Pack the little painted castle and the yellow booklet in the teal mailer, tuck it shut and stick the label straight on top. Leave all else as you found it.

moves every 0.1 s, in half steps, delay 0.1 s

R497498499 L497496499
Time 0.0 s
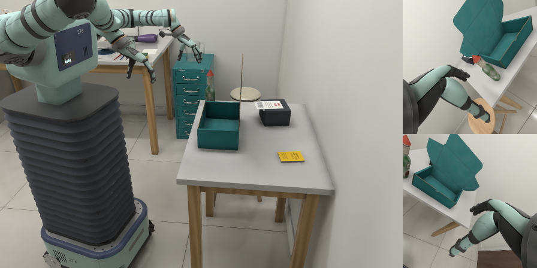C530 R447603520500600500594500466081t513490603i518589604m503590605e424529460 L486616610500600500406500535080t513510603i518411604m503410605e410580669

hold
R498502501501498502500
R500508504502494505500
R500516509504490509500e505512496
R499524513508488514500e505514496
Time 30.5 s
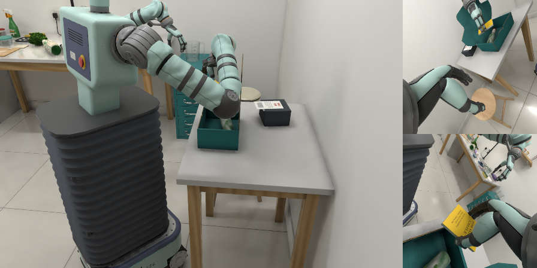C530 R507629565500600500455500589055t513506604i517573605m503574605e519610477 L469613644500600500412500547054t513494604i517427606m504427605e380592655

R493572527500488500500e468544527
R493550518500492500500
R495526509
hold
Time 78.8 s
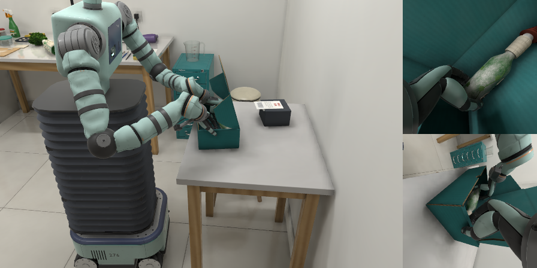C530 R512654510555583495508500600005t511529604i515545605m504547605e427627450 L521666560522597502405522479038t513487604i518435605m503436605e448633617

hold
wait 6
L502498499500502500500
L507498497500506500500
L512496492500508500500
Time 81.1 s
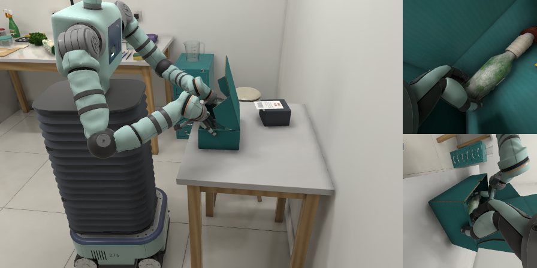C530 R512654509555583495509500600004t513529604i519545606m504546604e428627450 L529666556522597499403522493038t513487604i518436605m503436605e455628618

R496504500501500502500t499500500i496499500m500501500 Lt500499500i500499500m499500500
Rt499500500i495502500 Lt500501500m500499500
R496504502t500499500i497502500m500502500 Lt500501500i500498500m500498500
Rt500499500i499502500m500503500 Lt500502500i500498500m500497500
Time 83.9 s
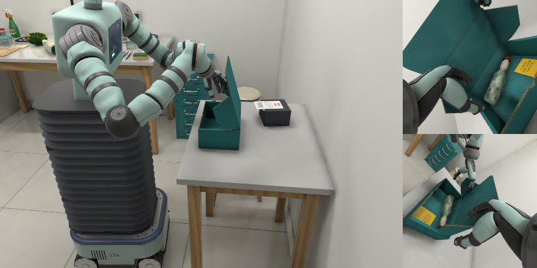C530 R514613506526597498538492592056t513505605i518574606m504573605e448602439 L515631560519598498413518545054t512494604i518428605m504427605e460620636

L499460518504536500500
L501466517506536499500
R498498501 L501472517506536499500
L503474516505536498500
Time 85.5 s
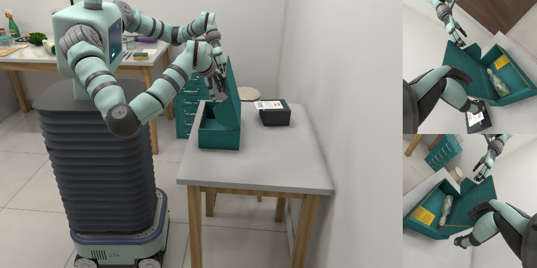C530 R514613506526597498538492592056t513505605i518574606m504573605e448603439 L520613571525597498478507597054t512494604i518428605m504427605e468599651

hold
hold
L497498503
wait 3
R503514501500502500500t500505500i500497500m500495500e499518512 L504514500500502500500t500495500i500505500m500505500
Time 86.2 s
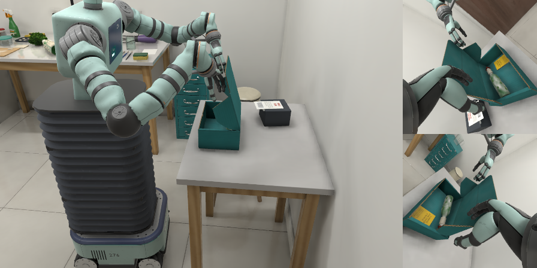C530 R514613506526597498537492592056t513505605i518574606m504573605e448603439 L520613571525597498478507597054t512494604i518428605m504427605e468599651

R507534501 L511532500499504498500
R510546502500504500500t500505500m500495500 L515544500t500495500m500505500
R509548505t500504500i500496500m500495500 L515548500499502498500t500495500i500505500m500505500
R509542505499502498500t500504500m500495500 L513544501t500496500i500505500m500505500e490532483
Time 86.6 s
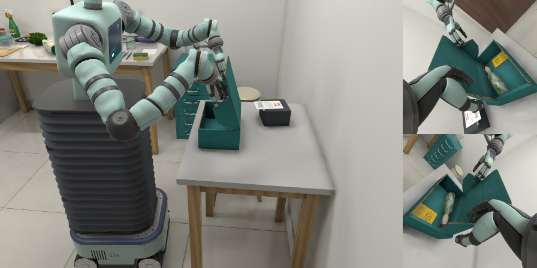C530 R516622506525597498539492592047t513510605i518571606m504568605e447607442 L523621571526597497480508598044t513490604i518433605m504432605e467603650

R508532503499502498500t500504500i500496500m500495500 L512534501499502498500t500496500i500505500m500505500
R503518501t500504500i500495500m500495500 L504518500t500496500i500505500m500505500
R498504501t500504500i500495500m500495500 L500502500t500496500i500506500m500505500
Rt500504500i500494500m500495500 Lt500496500i500506500m500505500
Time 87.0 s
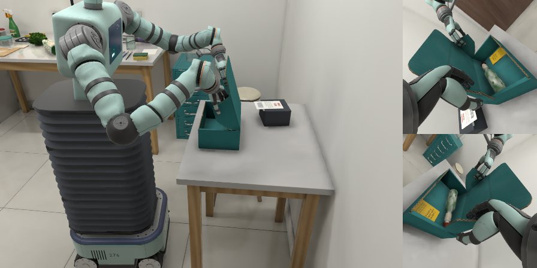C530 R518628507526597497540492591037t513514605i518565606m504562605e445612444 L525628571526596497482508598033t513485605i518439605m504439605e465608647

Rt500504500i500493500m500495500 Lt500496500i500506500m500505500
Rt500504500i500493500m500495500 Lt500496500i500506500m500505500
Rt500504500i500493500m500495500 Lt500495500i500506500m500505500
Rt499505500i500493500m500495500 Lt500495500i500506500m500505500
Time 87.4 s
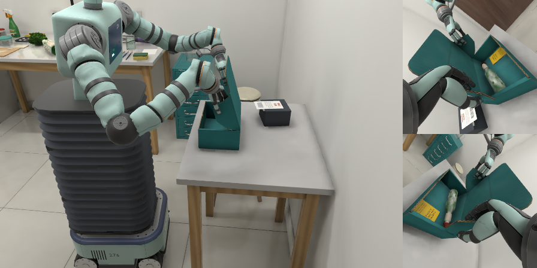C530 R518628507526597497540492591026t513518605i518558606m504556606e445612444 L525628571527596497482508598022t513481605i518446606m504445605e465608647

Rt499505500i500493500m500494500 Lt500495500i500506500m500506500
Rt500505500i500493500m500494500 Lt500495500i500506500m500506500
R498496501500502500500t500505500i500493500m500494500 Lt500495500i500506500m500501500
R503494501502502504500t500505499i500492499m500498499 L502496499502500504500t500498500m500502499
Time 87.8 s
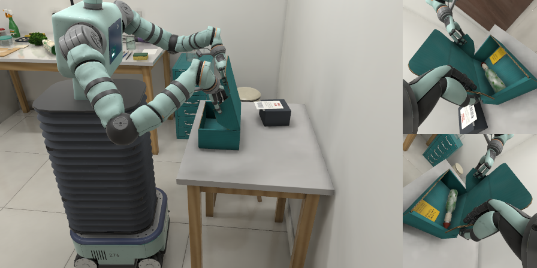C530 R518628507526597497541492591013t513524605i518548606m504550606e445612444 L525628571527596497482509598011t513476605i518454606m504450606e465608647

R504492500501502508500i500495499m500497499 L505492498501498508500t501489497i499507497m500505498
R507492501502504510500t501513496i499492496m500494497 L507492497500496511500t502480493i499511494m500509496
R509492500501504508500t503520493i499489494m500490496 L507492497500496511500t503474489i498514492m500511495
R507492501501504508500t503524490i499487493m500488494 L505492498500496509500t503478490i499510494m500512494
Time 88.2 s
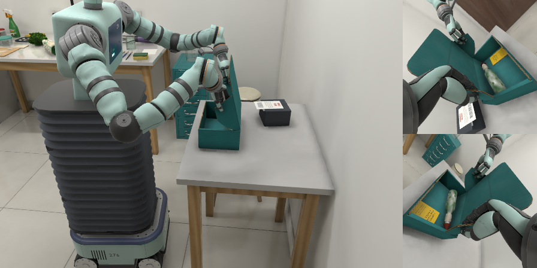C530 R519627507520598498543493590004t512528604i517540604m504550606e447610445 L526627570520598498479507598002t512471604i518461603m503450606e467606646

R507492501500504511500t503521491m500487494 L506492499501496508500t504478490i498511494m501514493
R507492501500504511500t504521491m501486493 L506492499502496510500t504479491
R507492501502504510500i500489494 L506492499500496511500
R507490501501504508500 L507490497500496509500t505479491m500513494
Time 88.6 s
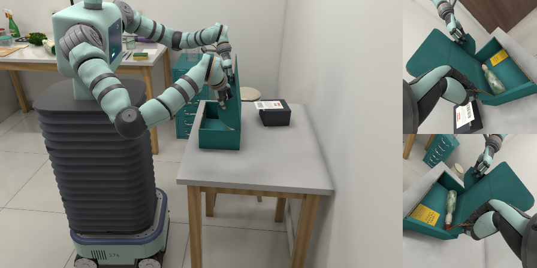C530 R521626507512599498546496589000t510531603i516539603m505548605e452607446 L528626570512599499476504597001t511469603i517461603m505451605e471602643

R508490503501504508500t506521491m499489495 L506490495500496509500
R508492508502502510500i499488494m498488494 L505490491501498508500
R506490513502502510500 L503492488501498508500
R506492517501502506500 L501492482501498508500
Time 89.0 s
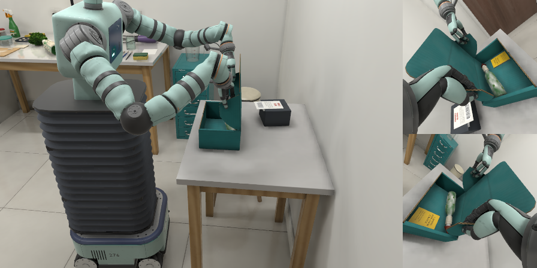C530 R523625509504600500548498588000t512531603i518539603m503547605e456604447 L530625568505600499475502597000t511469603i517461603m505452605e474600640

R505492522500500504500 L499492478501498506500
R503494516t504522490i498487493m502492496 L498492486t505477490i499513494
R499494507
Li499514493m500508497
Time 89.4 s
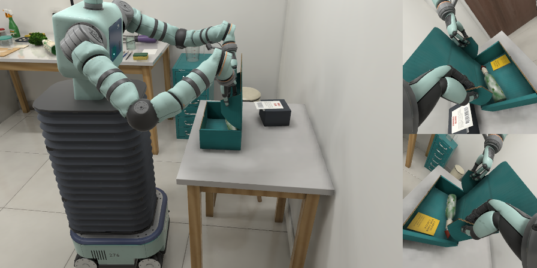C530 R524625512502600500548500588000t513531603i518540604m503544604e459604450 L530624564502600500474501596000t513469604i517460604m504456604e475598638

Li499515492
hold
L499496498
L498496495
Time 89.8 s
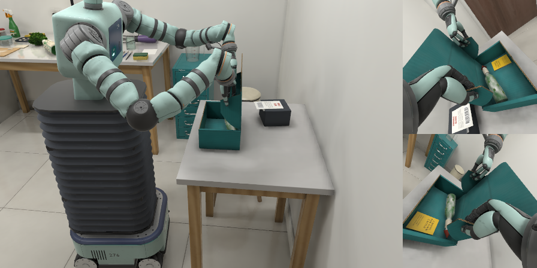C530 R524625512502600500548499588000t513531603i518540604m504544604e459604449 L530624564502600500474501596000t513470604i517461604m505456605e475598638

R493500503499502494500e492516506 L489500496499500494500
R480504504499500483500 L480506500499500483500
R469510505497500473500 L471512504497500473500
R466516507496500467500i498486492m500495497 L466516507494500468500
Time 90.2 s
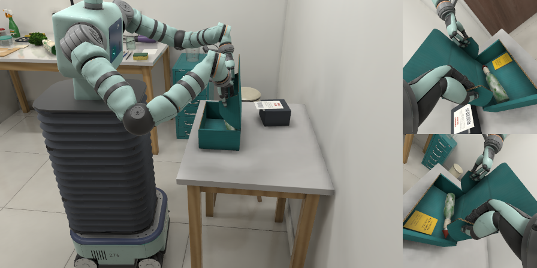C530 R522626512511599499548496588000t513531603i518540604m504544604e456607449 L528626564511599499474504596000t513470604i517461604m505457605e474601639

R466520507495500465500 L466520507495500465500
R468524506495500465500 L467524504495500465500
R470526502495500465500 L469526505495500465500
R472526501494500468500 L474526505496500467500e440556512
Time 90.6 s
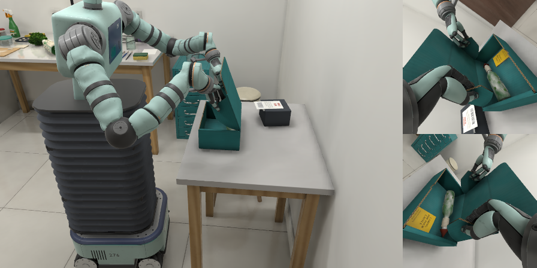C530 R515631513540592496545485588000t513531603i517540604m504544604e439620448 L521631565540592495477515596000t513470604i517461604m505456605e459614647

R476524500496500471500 L479524507496500471500e443550506
R481522497498500475500 L482522508498500475500
R486518498497500479500 L486518508497500479500
R490516498497500484500 L490516507497500484500
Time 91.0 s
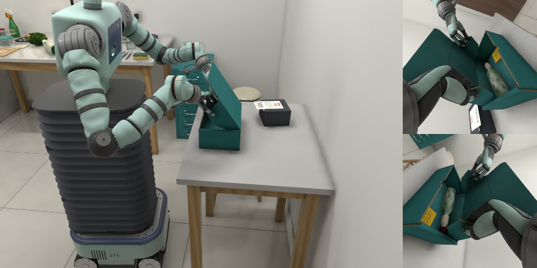C530 R511636513557582493541478588000t513531603i517540604m504545604e426627449 L517636566557582493481522596000t513470604i517461604m505456605e448623648

R493510499498500490500 L495510504498500490500
hold
Rt503522490i499485491m500494497
hold
Rt503520491i499486492
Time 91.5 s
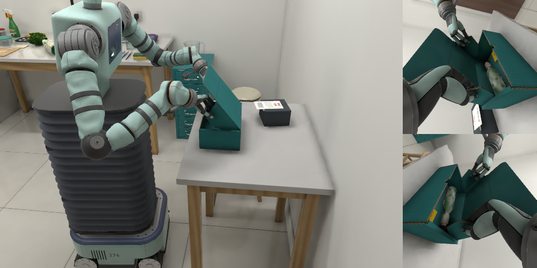C530 R511638512560579493540477589000t512531603i517539603m503545604e423628450 L517637567561579492482523596000t512470604i517461604m505456605e445625649

R499498498t502510497i499493497m501497499 L498498501
R499498498501500502500t501500500i500501500m501500500
R497496499t500499500i500501500m500501500
R497496497t500499500i500502500m500502500
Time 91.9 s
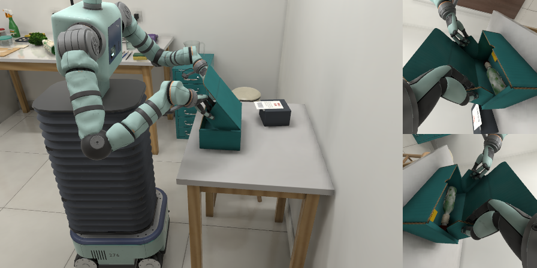C530 R510637512560580493541478589002t512529604i517541604m504546605e423628449 L517637567561579492482523596000t512470604i517461604m505456605e445625649

Rt500499500i500502500m500502500e499502503
R497496499501500502500t501498500i500503500m500503500
R497496497t501491500i501513501m500510500
R498494496t501487500i501517501m500513500
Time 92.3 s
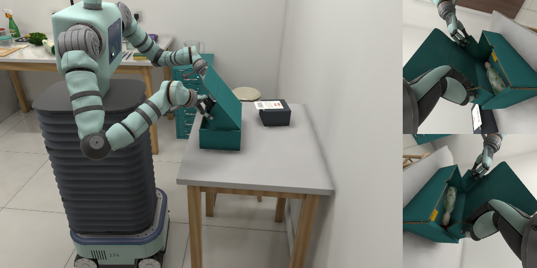C530 R510637511559581493541478588010t512526604i517545604m503550605e423628449 L517637567561579492482523596000t512470604i517461604m505456605e445625649

Rt500490500i501515501m500511500 Lt506477489m499507496
R497496499t500496501i500509501
R491496500501500506500
R481492502501500513500
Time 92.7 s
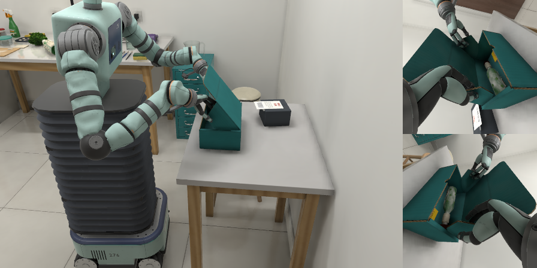C530 R509637511557582493541478588032t512516605i517561605m503561605e423627448 L517637567561579492482523596000t513469604i517461604m504455605e445625649

R475490502500500515500i500501500
R471490504502500519500
R469490505503500521500
R469490505502500519500
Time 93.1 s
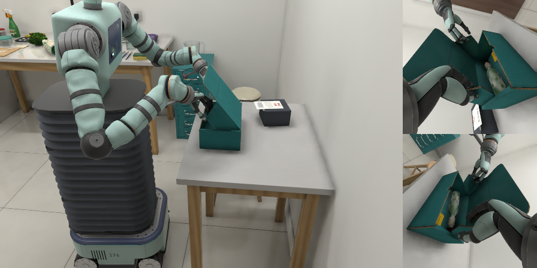C530 R503636512546589494544483588032t512517605i517561605m503561605e425624445 L517637567561579492482523596000t513469604i517461604m504455605e445625649

R473492503504500518500
R476492504503500516500e508492494
R483494501500500511500 Lt506477490i498515491m500507497
R492496501
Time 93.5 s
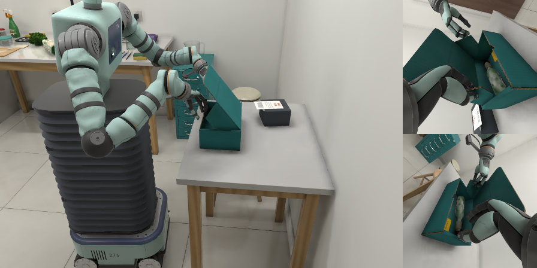C530 R498635512535593496546487588032t512517605i517561605m503561605e426622444 L517637567561579492482523596000t513469604i517461604m503455605e445625649

hold
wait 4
R499496503
hold
hold
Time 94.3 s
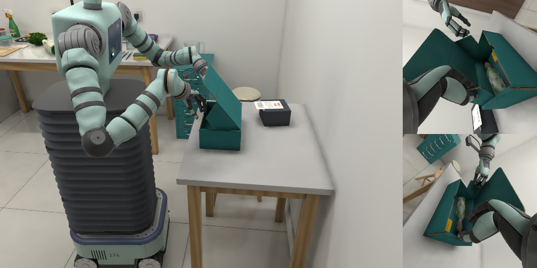C530 R498635512535594496546487588032t512517605i517561605m503561605e427622444 L517637567561579492482523596000t512470604i518462604m503455605e445625649

R497496499
R493494479
R490492454
R495490430501500502500e462468460
R508486420503498501500e465462461
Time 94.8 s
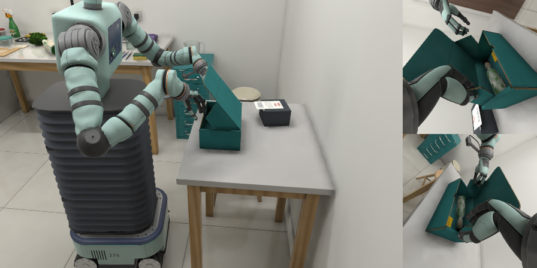C530 R497634505535594496546487588032t512517605i517561605m503561605e421617438 L517637567561579492482523596000t512470604i518462604m503455605e445625649

R532480435505490496500e492466473
R557474461508480492500e527476488
R576470488511474491500e558488507
R586468510513472490500e576498523
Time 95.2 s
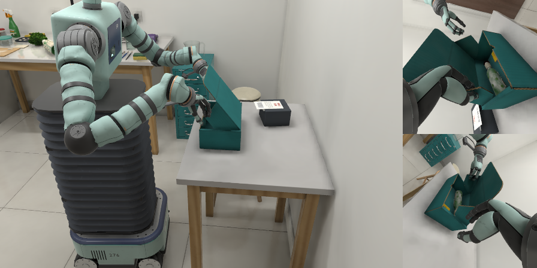C530 R504630494537593503538482591032t512517605i517561605m503561605e422612434 L517637567561579492482523596000t512470604i518462604m503455605e445625649

R588476526510472489500e587506538
R587492538508474488500
R581512549507472486500
R574530557504472485500
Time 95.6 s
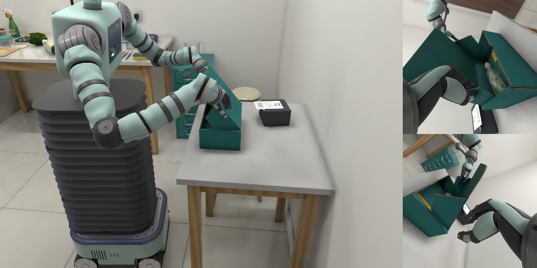C530 R526626500542588521513471595032t512517605i517561605m503561605e444614445 L517637567561579492482523596000t512470604i518462604m503455605e445625649

R563542564501474487500
R555548570501474487500
R548552573499474487500
R543552573497476488500
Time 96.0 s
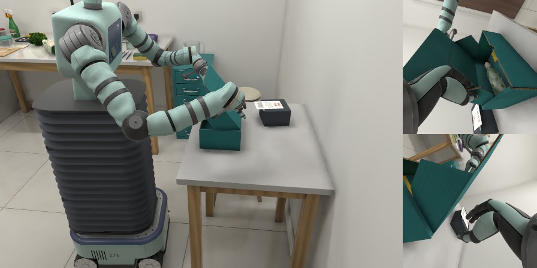C530 R540636515545583533490468594032t512517605i517561605m503561605e458616462 L517637567561579492482523596000t512470604i518462603m503455605e445625649

R530552568495480489500
R515550559496486491500
R496544535498492495500
R482532513
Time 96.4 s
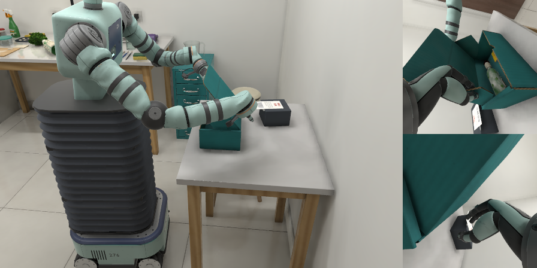C530 R546648528546581538475471592032t512517605i517561605m503561605e464616474 L517637567561579492482523596000t512470604i518462603m503455605e445625649

R484516503
hold
hold
hold
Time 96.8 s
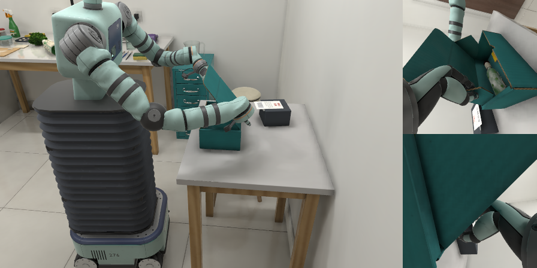C530 R544651529546581537475472592032t512517605i517561605m503561605e462618474 L517637567561579492482523596000t512470604i518462603m503455605e445625649

Lt503488496i499508496m501503498
L498498501501500502500t501500500i500501500m500501500
L499496503t500501500i500499500m500499500
L499496503501500502500t500501500i500498500m499498500
L497496503t501501500i500497500m500497500
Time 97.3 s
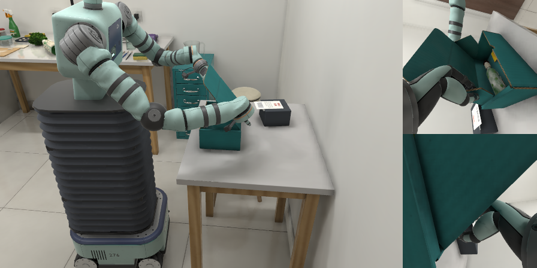C530 R544651529546581537475472592032t512517605i517561605m503561605e462618474 L517637567560580493482522596002t512472604i518460604m503454605e446624649

Lt501502500i500497500m500497500
L497496503499500503500t501508500i500487501m500490500
L495492502t501513500i500483501m500487500
L479478503499500498500t500509500i500485501
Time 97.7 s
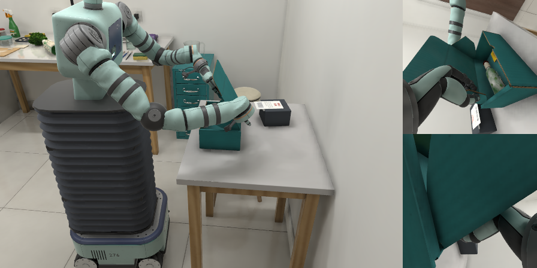C530 R544651529546581537475472592032t512517605i517561605m503561605e462618474 L516637568558581493481522596019t513479604i518449605m503445605e446624650

R496498500500500500500 L463466506500500496500t500503500i500491501m501495500
Ri501500500 L459462505505506491500
L462462504507516486500i500498500
R498496501 L473470503510524483500
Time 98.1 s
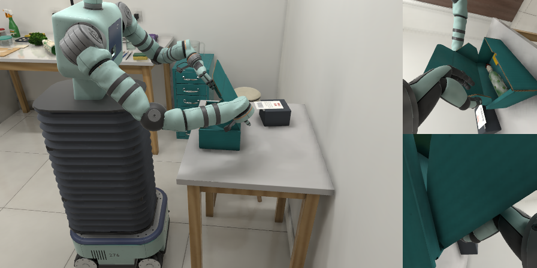C530 R544651529546581537475471592032t512517605i518561605m503561605e462618474 L510630569562578492486521597029t513482604i518440606m503439605e444623653

L482480504512526482500
L486482504513528481500
L488482503513528481500e511468526
Ri500501500 L488482503512528482500
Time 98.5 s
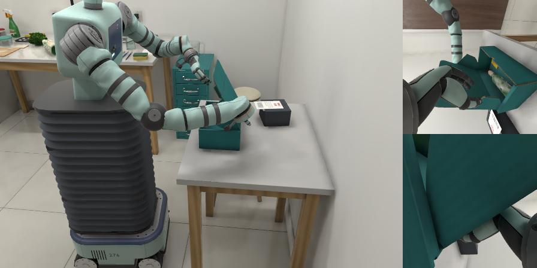C530 R544651529546581537475471592032t512517605i518561605m503561605e462618474 L506625569571568485511511599030t513482604i518440605m504439605e446615661

L488482503511528480500
L488482503513528479500
L487484501513528481500
L488484503513528481500
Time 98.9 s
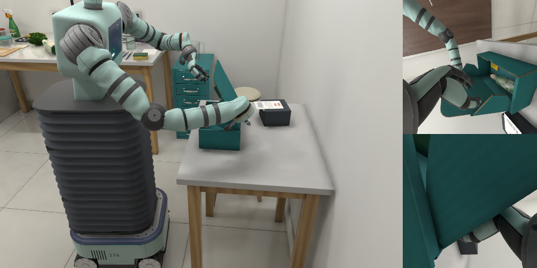C530 R544651529546581537475471592032t512517605i518562605m503561605e462618474 L504622570577559475533498595030t513482604i518440605m504439605e448606666

L490484502513528481500
L490482502513528479500
L490482502511530480500
L490482502512530482500e511468510
